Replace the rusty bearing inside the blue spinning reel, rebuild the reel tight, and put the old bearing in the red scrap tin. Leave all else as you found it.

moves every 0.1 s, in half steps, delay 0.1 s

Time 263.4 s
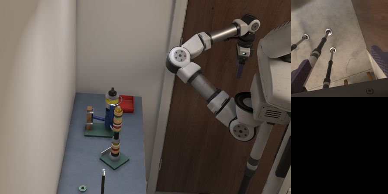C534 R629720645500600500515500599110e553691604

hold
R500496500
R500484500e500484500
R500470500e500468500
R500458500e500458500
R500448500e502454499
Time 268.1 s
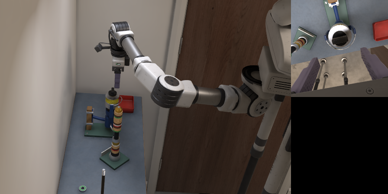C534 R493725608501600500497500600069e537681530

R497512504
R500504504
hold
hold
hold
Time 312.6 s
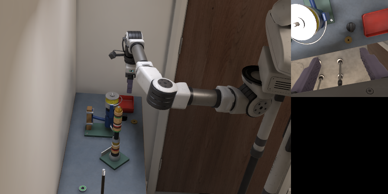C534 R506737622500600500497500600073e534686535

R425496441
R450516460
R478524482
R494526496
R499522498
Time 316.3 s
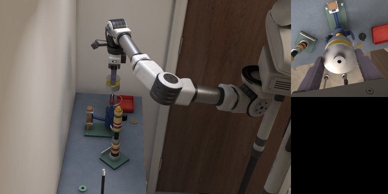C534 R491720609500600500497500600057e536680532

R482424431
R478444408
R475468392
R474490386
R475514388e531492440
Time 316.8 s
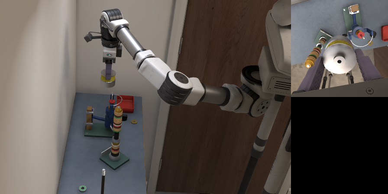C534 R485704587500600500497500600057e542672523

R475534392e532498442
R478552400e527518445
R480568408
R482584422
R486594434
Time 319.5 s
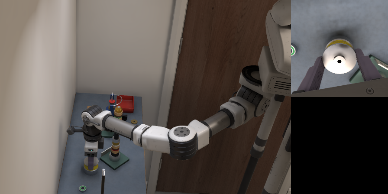C534 R476782547500600500497500600057e552709500

hold
hold
hold
hold
R500482500500500500463
R501458502
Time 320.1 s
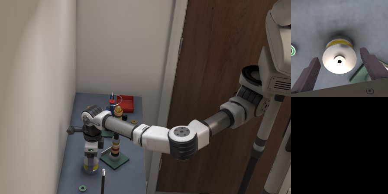C534 R476782547500600500497500600074e552709500

R500426504
R501402511
R505394529
R512398548
R515406564
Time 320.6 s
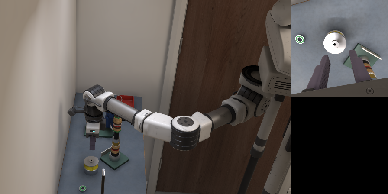C534 R477759551500600500497500600037e552698499

R516414574
R519422584e477468535
R520430592
R522440596
R522448600
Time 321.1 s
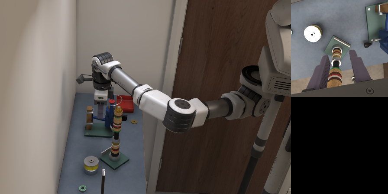C534 R482737573500600500497500600037e547688507

R524456604
R525464608
R525478608
R523494602
R517520576
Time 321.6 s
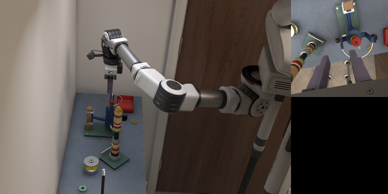C534 R489728601500600500497500600037e539681524

R510542544
R504564518
R503574505
R500560500
R499534498
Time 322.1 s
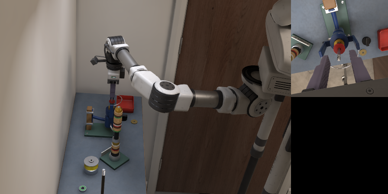C534 R491742610500600500497500600037e535687531

R502514499
R500504500
hold
R500500500
R500502500
R500512500
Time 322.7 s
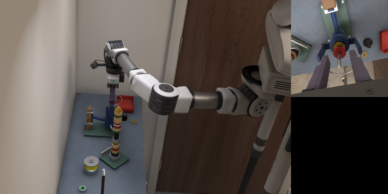C534 R491745610500600500497500600037e535689530

R500524500
R501526502
R500522500
R500512500
hold
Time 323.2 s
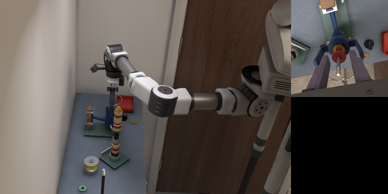C534 R491750610500600500497500600037e535691530

hold
R500500500500500500464
hold
hold
hold
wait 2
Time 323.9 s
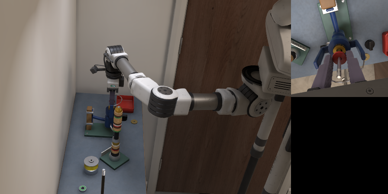C534 R491751610500600500497500600025e535692530

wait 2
R500486500
R500468500
R500450500
R501440502
R498436501
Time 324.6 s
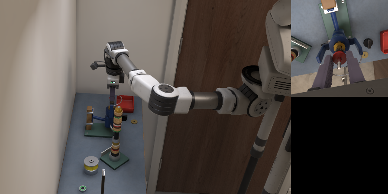C534 R491745610500600500497500600025e535689530

R502436499
R512442492
R524458480
R542488464
R558520450
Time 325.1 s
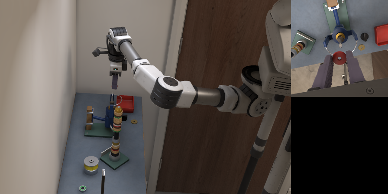C534 R493729608500600500497500600025e537681529

R565552446
R562574450
R554590456
R545598465
R537604471
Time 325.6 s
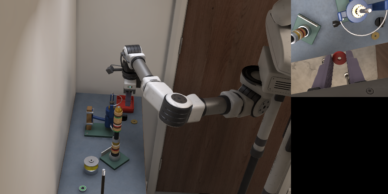C534 R509744595500600500497500600025e544687511

R531608476
R523610482
R515610486
R512604492e504558498
R507592497e503552501
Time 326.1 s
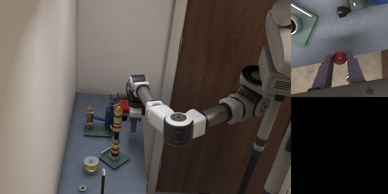C534 R516773589500600500497500600025e547701505

R504566498e502538504
R500538500
R500516500
hold
hold
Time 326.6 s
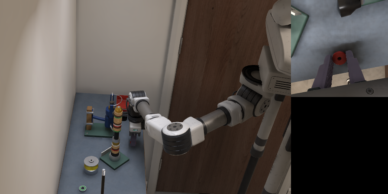C534 R517788588500600500497500600025e548710505

R500510500
R500520500
R500520500
R499512498500500500511
R499506498
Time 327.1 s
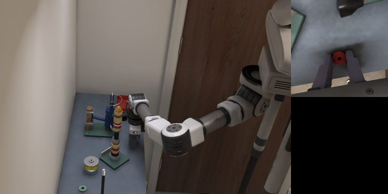C534 R517792588500600500497500600025e548711506

hold
hold
hold
hold
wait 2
R500476500500500500494
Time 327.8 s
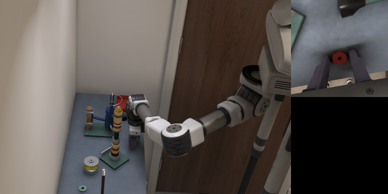C534 R517792588500600500497500600036e548712506

R498446501
R495412503
R491390509
R485380514e492446506
R476380520
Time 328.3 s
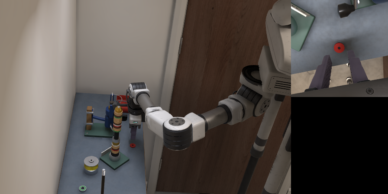C534 R516775589500600500497500600030e547702505

R466382526
R458386532
R449394542
R439406549
R430422556
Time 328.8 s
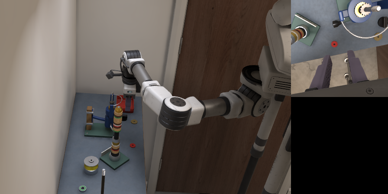C534 R506744597500600500497500600030e543688513

R427442560
R445478547
R467516527
R485554510
R495576503
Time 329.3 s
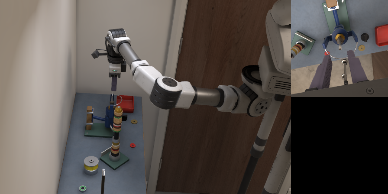C534 R492733609501600500497500600030e536683531

R500568500
R500542500
R502518499
hold
hold
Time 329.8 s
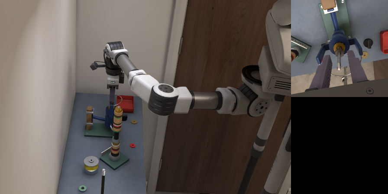C534 R491746610500600500497500600030e535690530

hold
R500514500
R500526500
R500528500
R500522500
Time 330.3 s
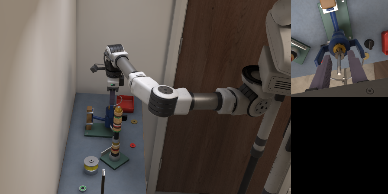C534 R491750610500600500497500600030e535691530

R500512500
hold
hold
R500500500500500500470
hold
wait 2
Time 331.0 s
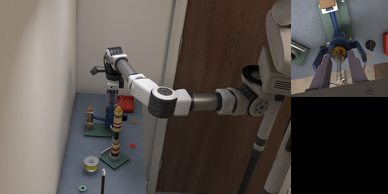C534 R491752610500600500497500600024e535692530

hold
hold
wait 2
R500486500
R500468500
R500450500
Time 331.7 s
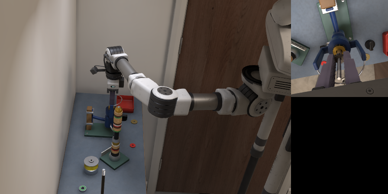C534 R491750610500600500497500600016e535692530

R498442501
R500436500
R503436501
R517442503
R535456503
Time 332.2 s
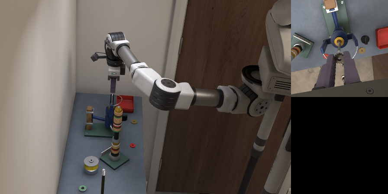C534 R491734610500600500497500600016e536684531

R562494508
R580534510
R583572511
R575596508
R562610508
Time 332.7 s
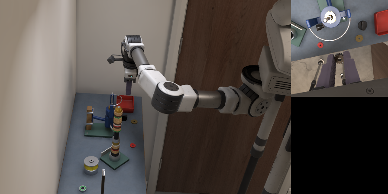C534 R510741612500600500497500600016e538684526

R550616507500500500500
R538620504e496566497
R526622503
R517620503
R509608500
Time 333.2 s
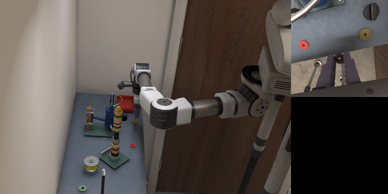C534 R520773613500600500497500600016e537700525

R504578500
R502546499
R500520500
hold
R500500500
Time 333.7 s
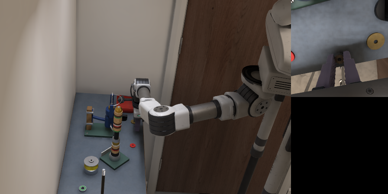C534 R521788613500600500497500600016e537709526

hold
R500502500
R500510500
R502520499
R502520499
R500512500500500500514
hold
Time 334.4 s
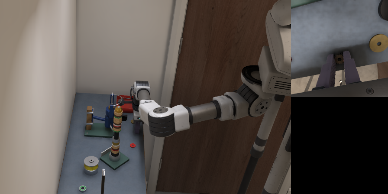C534 R521792613500600500497500600016e537710527

R500502500
hold
hold
hold
hold
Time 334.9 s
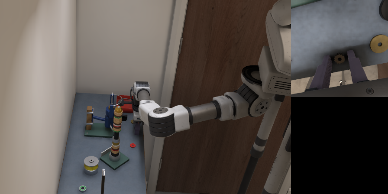C534 R521792613500600500497500600030e537711527

hold
R500480500500500500504
R500456500
R498424501
R496398500e500452491
R491384500500504500500e501448488
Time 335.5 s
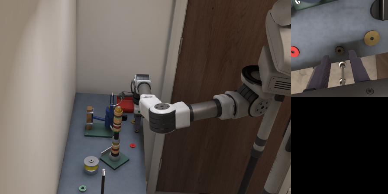C534 R521780613500600500497500600034e537706526

R483382497500510500500
R470386497500520500500
R455390495499528498500
R441396493499534498500
R431404491500542500500
